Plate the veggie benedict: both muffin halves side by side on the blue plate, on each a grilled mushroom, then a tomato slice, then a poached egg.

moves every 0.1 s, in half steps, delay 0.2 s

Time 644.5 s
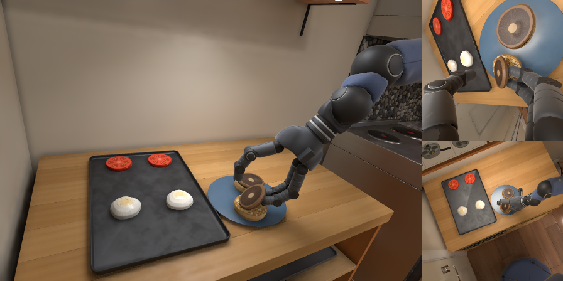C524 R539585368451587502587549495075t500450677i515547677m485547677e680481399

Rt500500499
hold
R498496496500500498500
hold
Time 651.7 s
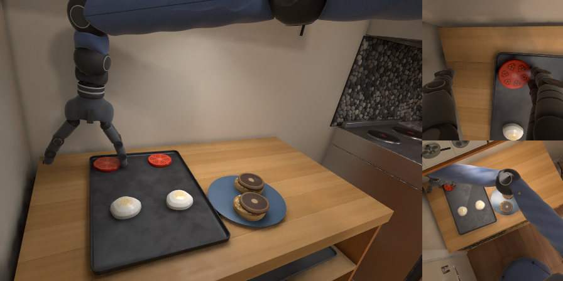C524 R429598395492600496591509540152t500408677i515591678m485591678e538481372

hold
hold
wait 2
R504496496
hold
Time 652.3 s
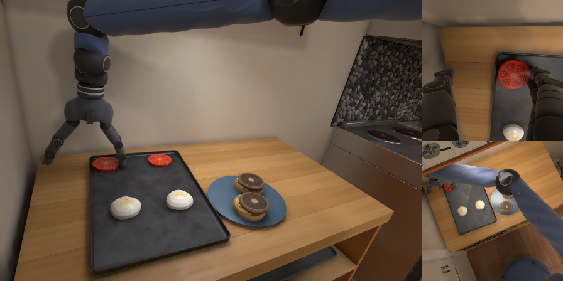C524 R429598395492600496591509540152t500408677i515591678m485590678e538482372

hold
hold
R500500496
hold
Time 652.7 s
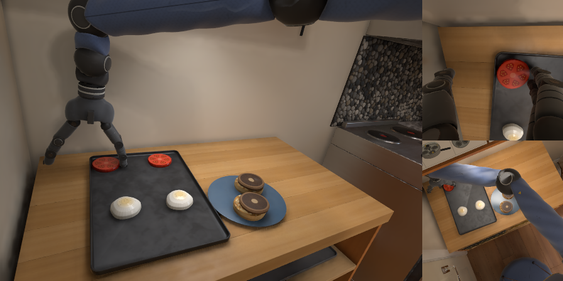C524 R429598395492600496591509540152t500408677i515591678m485590678e539482373

hold
hold
R502498496
R502500496
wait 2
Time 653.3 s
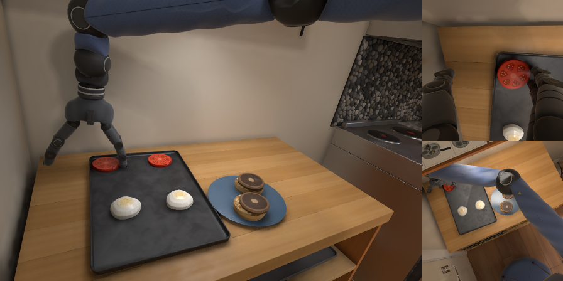C524 R429598395492600496591509540152t500408677i515591678m485590678e539482372

R500498496
Rm500501500
hold
Ri500499500
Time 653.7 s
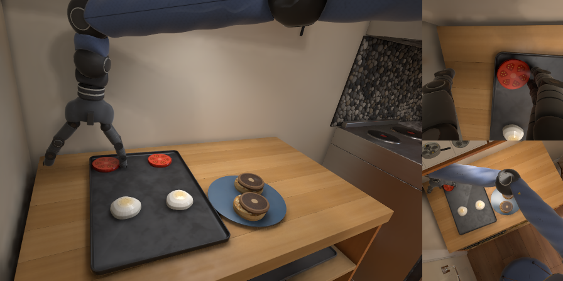C524 R429598395492600496591509540152t500408677i515591678m485590678e538482372

R500498496500500502500t500508500i500491500m500491500
R498496494498500504500t500512500i500488500m500487500
R500494496498500506500t500511500i500488500
R506496498498500508500t500509499i500488500m500488500
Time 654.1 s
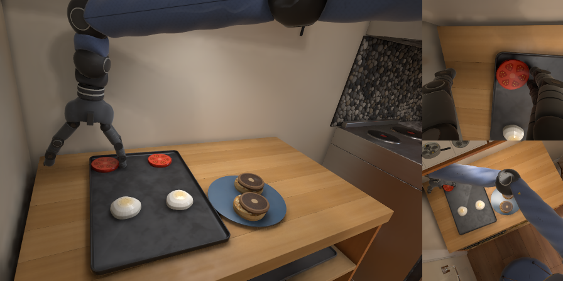C524 R429598395492600496591509540151t500413677i515586678m485587678e538482372

R514498503498500508500t500507499i500488500m500487500
R518498505496500508500t500506499i500487500m500487500
R516498503495500510500t500506500i500487500m500486501
R516498503495500512500t500506500i500487500m500486501
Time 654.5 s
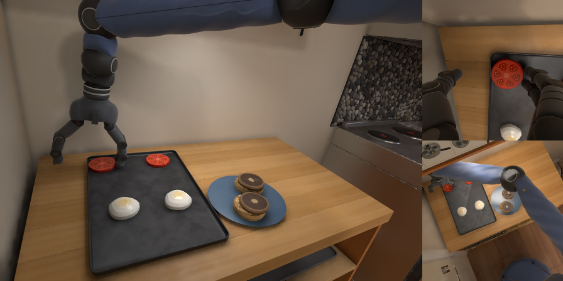C524 R431597396487599494591514540123t500426676i515572678m485572677e545482378

R516498503495500512500t500506500i500487500m500485501
R518498503495500512500t500507500i500487501m500486501
R516500503493500514500t500508500i500487500m500486500
R514504503493500514500t500509500i500487497m500487500
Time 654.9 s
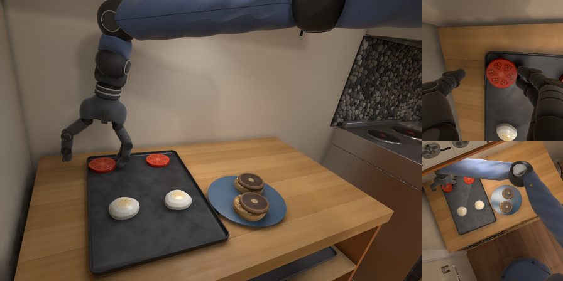C524 R434597397482598492590519539105t500432676i515559678m485561677e552483383

R514514503493500514500t500509500i500488493m500487495
R510522501493500516500t500509500i500487487m500487490
R506526498495500514500t500509500i500488485m500485484
R504518498497500512500t500510497i500495492m500494492
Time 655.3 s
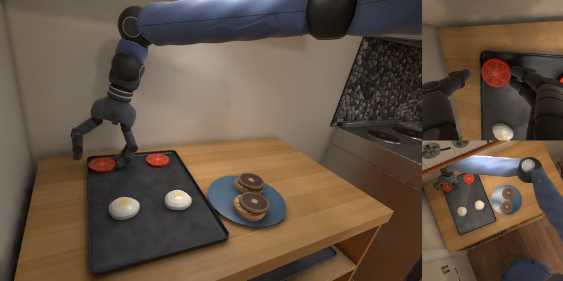C524 R437598398475596489588527539079t500443676i515544673m485545674e561485389

R498508496497500510500t500512490i500496494m500496493
R498496496498500508500t500512486i500498498m500498498
R494494494496500508500t500511487i500500499m500500499
R494492494496500508500t500504499i500498499m500498499
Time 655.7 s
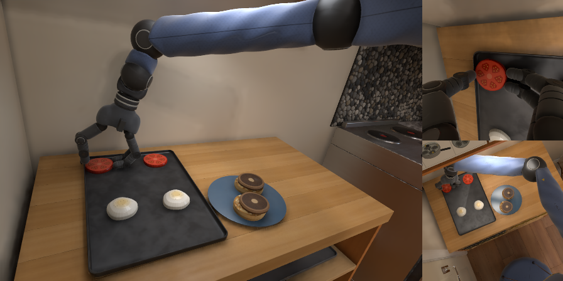C524 R437601398468594486586535538053t500459668i515534660m485535661e569490392

R494494494498500508500t500496506i500497499m500497499
R494494494498500506500t500498503i500499500m500498500
R496494496498500504500t500503493m500499500
Rt500503495i500499500m500499500
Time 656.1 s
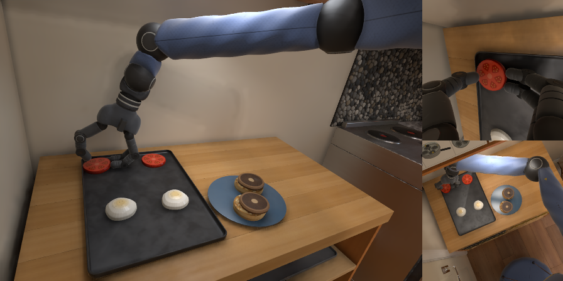C524 R436600398464592484584539537050t500461667i515533660m485534660e571491393

Rt500502495i500499500m500499500
Rt500500499
hold
Rm500498499
R500494496498500508500t500500499m500499499
R500486496491500522500t500501499
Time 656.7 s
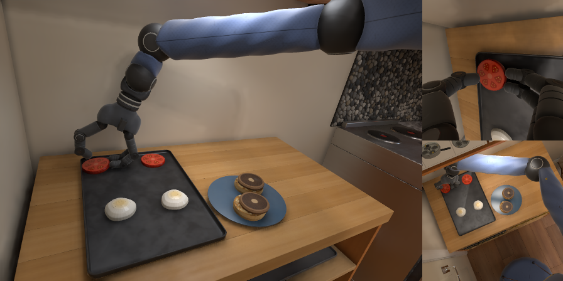C524 R436600397463591483584540537047t500464660i515533660m485534660e572491393

R504480498486500531500i500499500m500499500
R506476498484500535500t500501499i500501500m500500501
R504478498484500537500
R502478498484500537500
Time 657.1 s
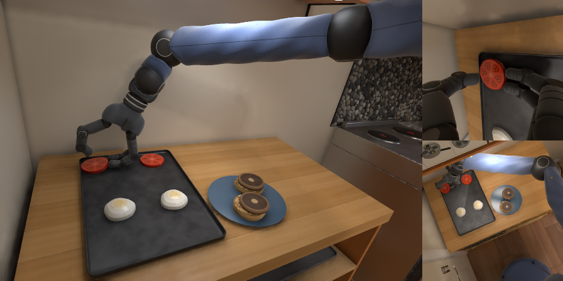C524 R435598397452585479578552534046t500465659i515532660m485533660e582496396

R502480498484500537500m500499500
R502480496484500537500
R504484496484498537500
R502484498486498537500i500499500m500499499
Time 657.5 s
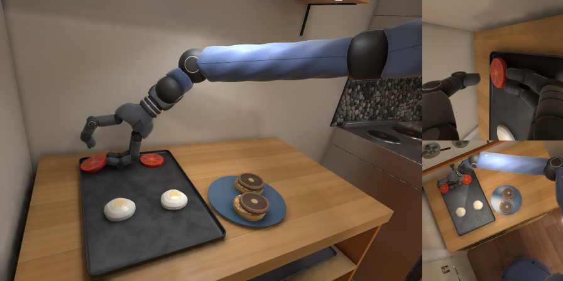C524 R435593397433568470562573527046t500465658i515534660m485534661e598505399

R502486498486500533500
R500488496488500527500
R498492494491500520500
R494496494495500512500
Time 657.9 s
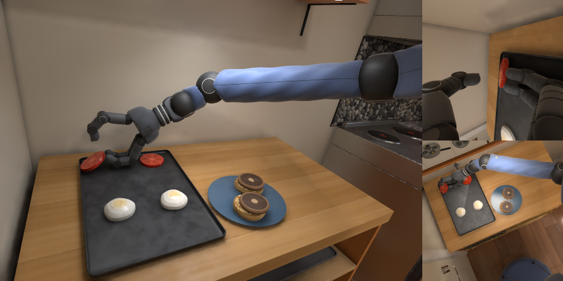C524 R436589398419547464543588519045t500465658i515533660m485533660e608516398

R492496494
Rm500501501
Ri500501500
hold
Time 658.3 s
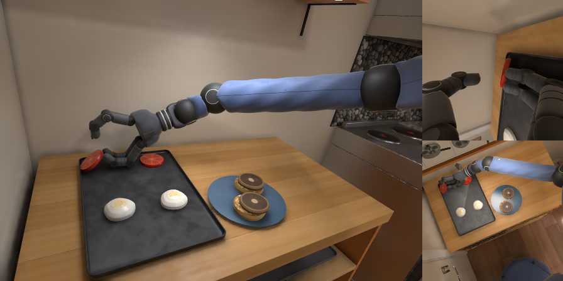C524 R435588397415538462534593515044t500465658i515532660m485532659e610521396

hold
R498494496498500504500i500501501
R494492494496500508500
R492490494495500512500
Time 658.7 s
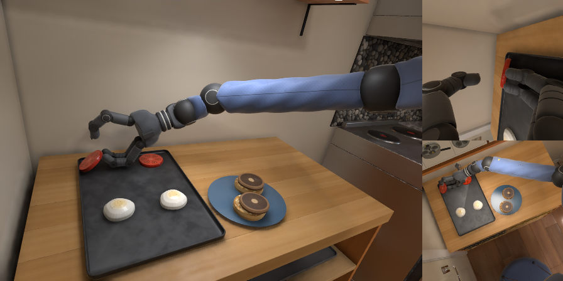C524 R435588397415537462534593515045t500465658i515533660m485533660e610522396

R492490494495500512500
R494492494495500510500
R494494494497502510500i500501500
R492498494
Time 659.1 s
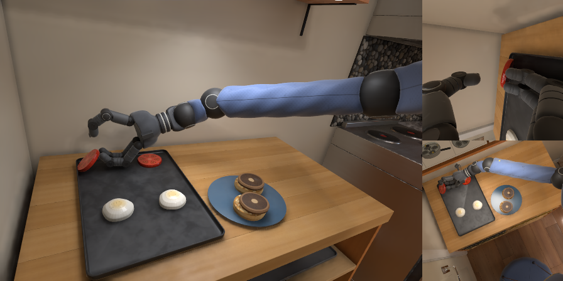C524 R433586396413531461528595512045t500465658i515533660m485533660e610525395

R492502494
R494502494
R496504494
Ri500503502
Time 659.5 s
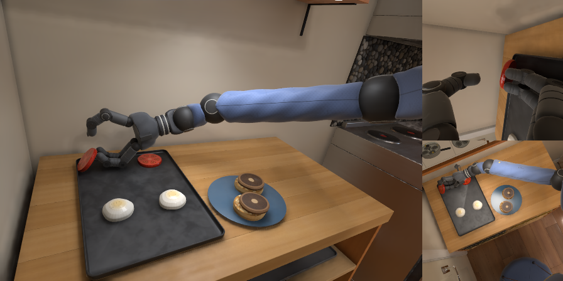C524 R432586396412527462524596511045t500465658i515532659m485533660e610527393

hold
Ri500500501
Ri500499499
R498498496500500498500t500506500i500497499m500496500
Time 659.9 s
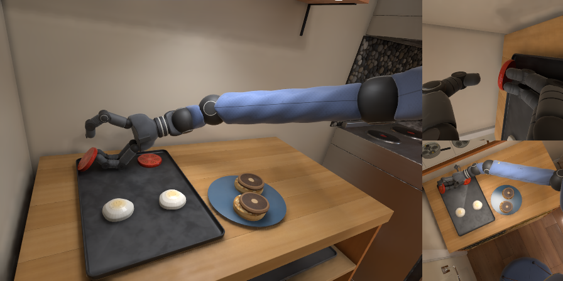C524 R431587396412526462524596511046t500465658i515534661m485533660e610528393

R494502496505500486500i500496499m500495500
R490506493512500473500t500506500i500495500m500495500
R488508493516500467500t500504500i500495500m500495500
R490512491516500465500i500495500m500495500
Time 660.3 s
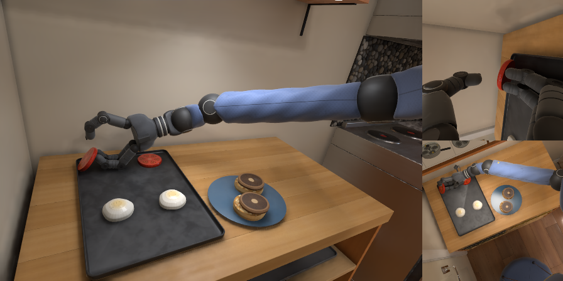C524 R431588395413533462530594513038t500470658i515531660m485530660e607523395

R490512493516500463500t500502500i500495500m500495500
R492510496516500463500t500502500i500495500m500495500
R494510498516500465500t500502500i500495500m500495500
R496508496514500467500t500503500i500495500m500495500
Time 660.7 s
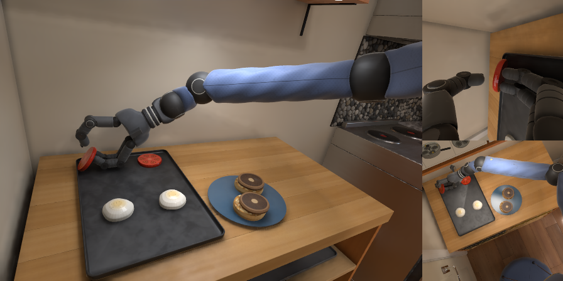C524 R429592394425557467552582523029t500474659i515525660m485524660e597511397

R498504498511500477500t500503500i500495500m500495500
R500502498507500488500t500504500i500495500m500495500
R504504498t500504500i500495500m500495500
R504500498t500504500i500495500m500495500
